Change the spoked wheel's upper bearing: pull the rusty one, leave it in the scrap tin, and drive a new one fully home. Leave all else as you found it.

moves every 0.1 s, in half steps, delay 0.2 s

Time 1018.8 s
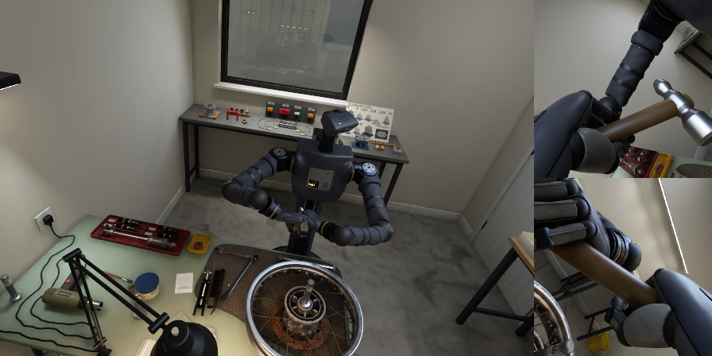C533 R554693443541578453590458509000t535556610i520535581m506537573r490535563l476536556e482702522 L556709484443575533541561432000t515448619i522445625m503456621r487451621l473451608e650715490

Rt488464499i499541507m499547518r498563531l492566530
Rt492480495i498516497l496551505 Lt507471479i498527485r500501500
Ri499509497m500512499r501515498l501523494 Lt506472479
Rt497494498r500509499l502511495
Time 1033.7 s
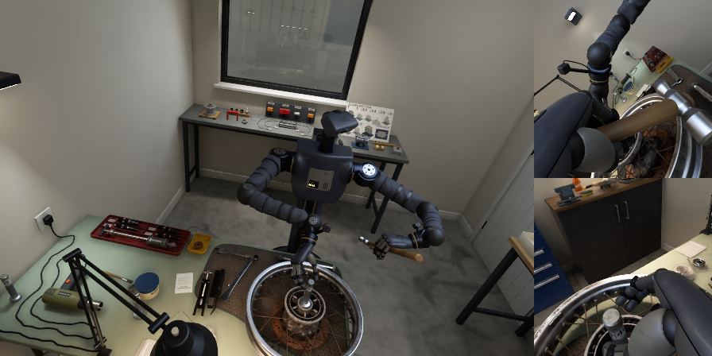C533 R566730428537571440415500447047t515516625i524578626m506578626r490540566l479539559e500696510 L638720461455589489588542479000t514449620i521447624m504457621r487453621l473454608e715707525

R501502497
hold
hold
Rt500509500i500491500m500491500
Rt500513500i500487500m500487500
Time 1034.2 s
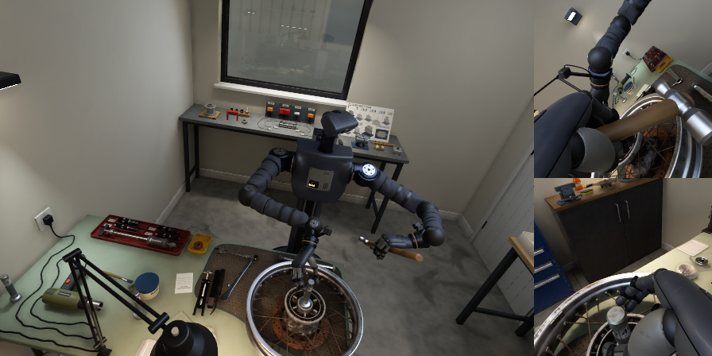C533 R567731427537571440415500448047t515516625i524578626m506578626r490540566l479539559e501697509 L638720461455589489588542479000t514449620i521447624m504457621r487453621l473454608e715707525

Rt500513500i500487500m500487500
Rt500512499i500488499m500488499
Rt500506499i500495499m500496499r500500499
Rt502520493i499490497m499491496r500500497l500500498
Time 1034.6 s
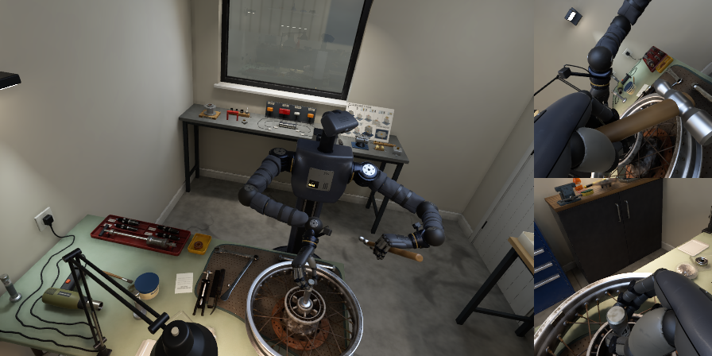C533 R567731427537571440415500448022t515528625i524565626m506565626r490540566l479539559e501697509 L638720461455589489588542479000t514449620i521447624m504457621r487453621l473454608e715707525

Rt504536482i497483493m499484491
Rt506543475i496478490m499479488r500500497l501500497
Rt506541476r500500497
Rt506543475i497475489m497477488r500500497l501501497
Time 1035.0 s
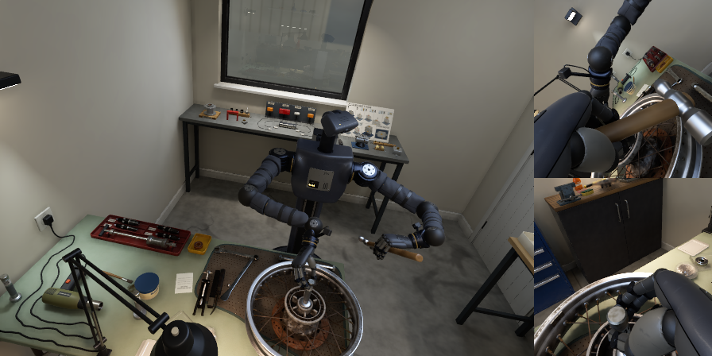C533 R567731427537571440415500448015t515533624i524562625m506563625r490540564l479539558e501697509 L638720461455589489588542479000t514449620i521447624m504457621r487453621l473454608e715707525

Ri498476490r500500497
Rt505542477i499477491m496479490r500500497l500500498
Rt504540478i501479491m497481491r500500497l500500498
Rt504538480i500481492m498483492l500500498
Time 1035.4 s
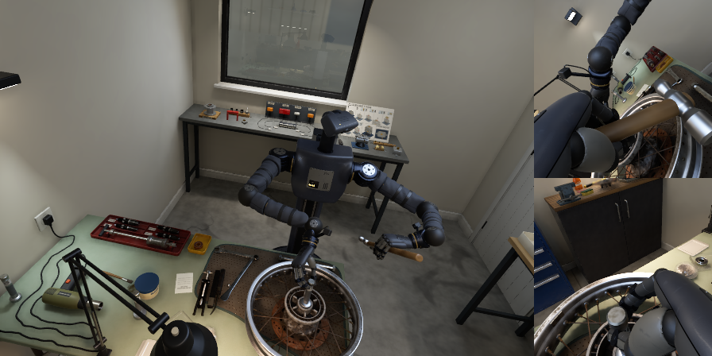C533 R567731427537571440415500448014t516532624i519561625m508561624r490540560l479540554e501697509 L638720461455589489588542479000t514449620i521447624m504457621r487453621l473454608e715707525

Rt502534484i493485494m500485494r500501498l500501498
Rt502531486i494486494m499486494
Rt502528488i496487495m501487495r499501499
R501496502t502527489m500488495r499501499l500501499
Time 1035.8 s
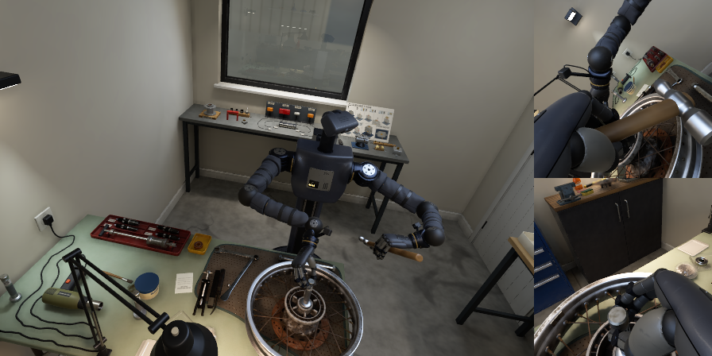C533 R567731427537571440415500448014t516532624i524561625m505561624r491540558l479540552e501697509 L638720461455589489588542479000t514449620i521447624m504457621r487453621l473454608e715707525

R501492502t502526489
R501486502t502527489r500501499
R499480503t502528488i498486494r500501499
R499470503t502530487i498484494m500486495r500502499e494480502
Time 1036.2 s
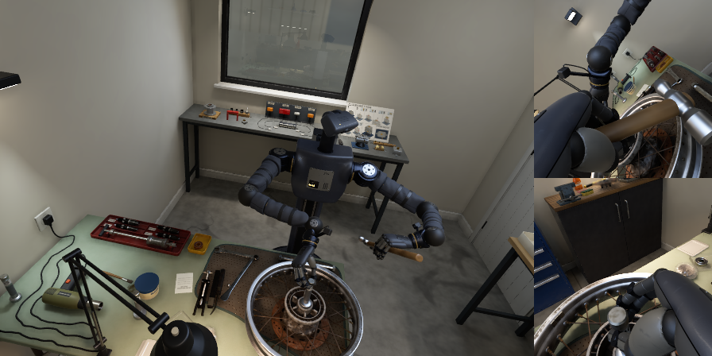C533 R567730427537571440415500448014t516532624i523561625m505562624r490541557l478541551e501697509 L638720461455589489588542479000t514449620i521447624m504457621r487453621l473454608e715707525

R499460504t503531486m500486494
R499452511t503532486m500485493
R499446517t503531486
R500446532
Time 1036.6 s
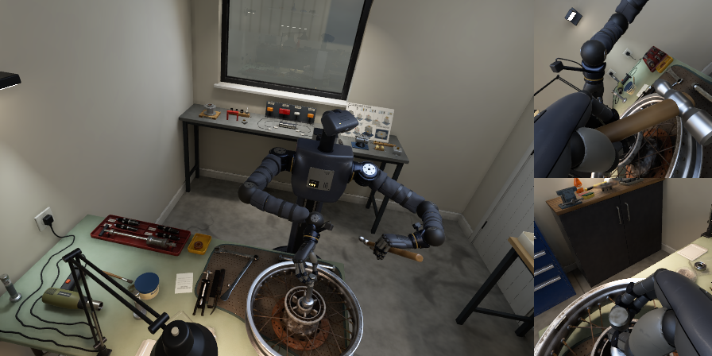C533 R567724427537571440415500448014t515532624i524561625m505562625r490543556l478542551e501693509 L638720461455589489588542479000t514449620i521447624m504457621r487453621l473454608e715707525

R501452546e485474507
R500462563e480476511 Le497504497
R502476575t503530487m501486494e480486511
R499486580e478494511
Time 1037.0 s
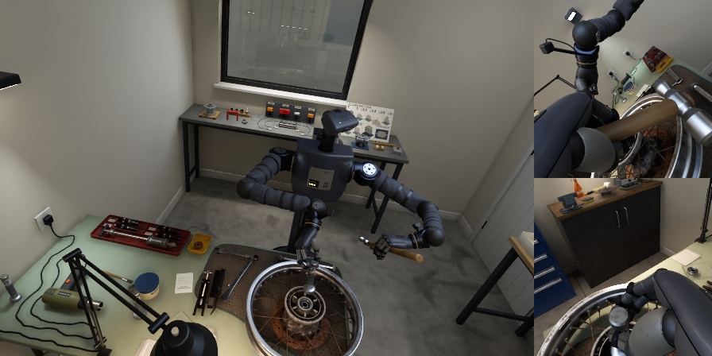C533 R567713435537571440415500448014t515532624i525560625m505562625r490543556l478542551e499688510 L638720461455589489588542479000t514449620i521447624m504457621r487453621l473454608e715706525

R500488582e480492511
R500492576e488490508
R500494563
R500492544t502529488i496486494m499486494
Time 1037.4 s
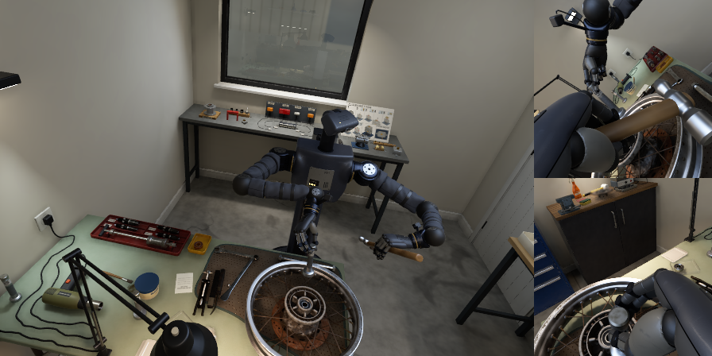C533 R567710453537571440415500448014t515532624i525560625m506562625r490543556l478542551e494685513 L638720461455589489588542479000t514449620i521447624m504457621r487453621l473454608e715707525

R501496527
R501498515
hold
Rt503531487i498484494
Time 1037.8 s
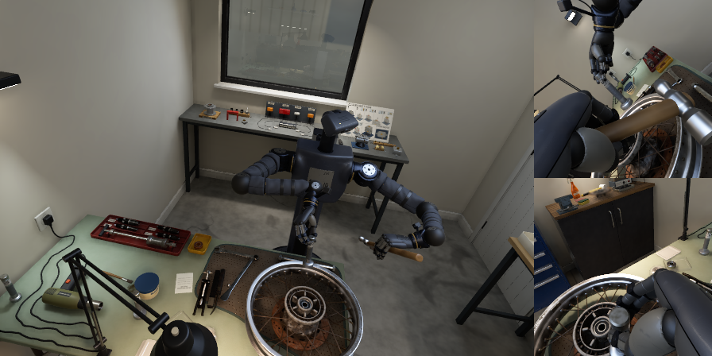C533 R567709461537571440415500448014t515532624i523560625m505562625r490543556l478542551e493685513 L638720461455589489588542479000t514449620i521447624m504457621r487453621l473454608e715708525

hold
hold
hold
hold
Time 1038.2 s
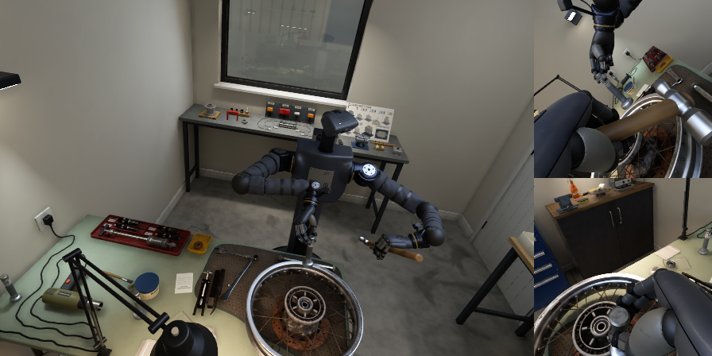C533 R567709461537571440415500448014t515532624i523560625m505562625r490543556l478542551e493685513 L638720461455589489588542479000t514449620i521447624m504457621r487453621l473454608e715708525

R499500503t503529487i498485494
hold
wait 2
B500500502
B500500507
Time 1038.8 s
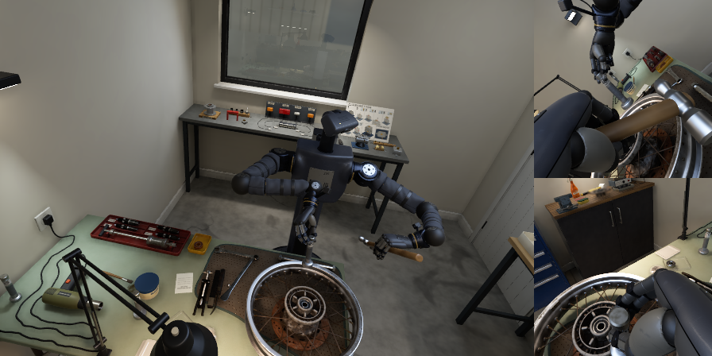C533 R567709461537571440415500448014t515532624i524560625m505562625r490543556l478542551e493685513 L638720461455589489588542479000t514449620i521447624m504457621r487453621l473454608e715708525

B500500514
B500500522
R503496503 L503496503 B500500529
B500500536
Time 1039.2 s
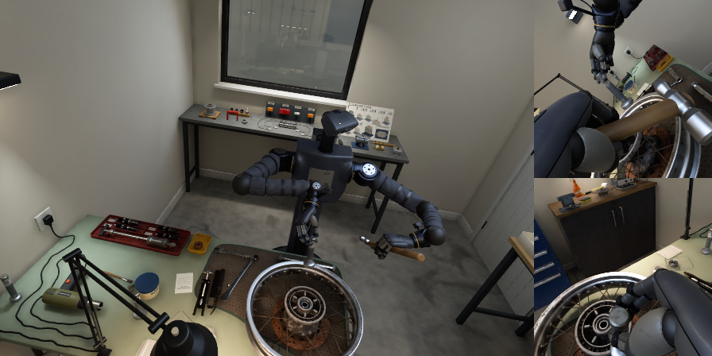C533 R570709461538571441416500446014t515532624i524560625m505562625r490543556l478542551e495685511 L641720462455589488589542481000t514448620i521447624m504457621r487453621l473454608e716708528

B500500542
R501498502 B500500548
L501496504 B500500553
B500500559
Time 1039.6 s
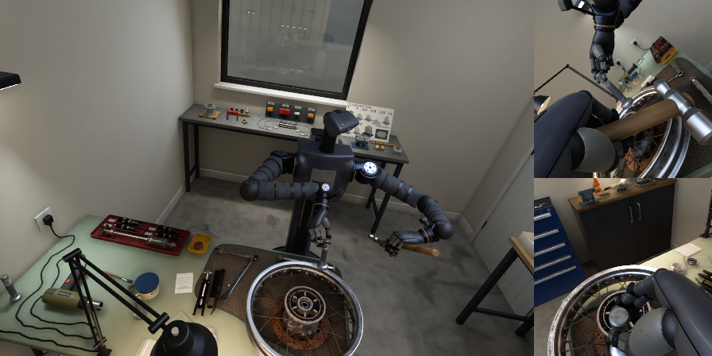C533 R585709459544571445422500437014t515532624i524560625m505562625r490543556l478542551e504685501 L655720468457589484590542490000t514448620i521447624m504457621r487453621l473454608e722708541

R501498502500498500500 B500500564
B500500568
B500500572
R499498503 L501496502 B500500576
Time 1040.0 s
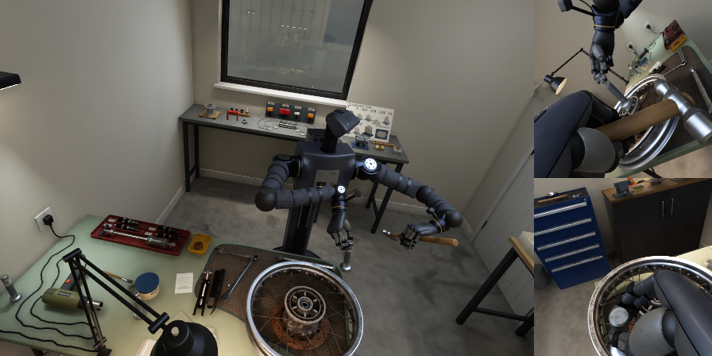C533 R609709460554571454435500424014t515532624i524560625m505562625r490543556l478542551e522685487 L677720481460589476590542507000t514448620i521447624m504457621r487453621l473454608e730708565

B500500578
B500500580
L499496504 B500500581
B500500582
